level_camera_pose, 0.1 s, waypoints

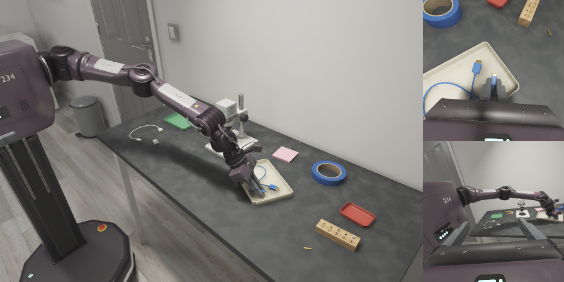R -552 332 623, 52 7 85, 84 13 -53, 110. L 117 666 721, 52 83 -21, -37 0 -93, 10. Camera 687, -3 54 84, 100 6 0
R362583406552507585584513447110 L529666430552583479463500407010

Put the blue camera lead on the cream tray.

L530666430552583479463500407000
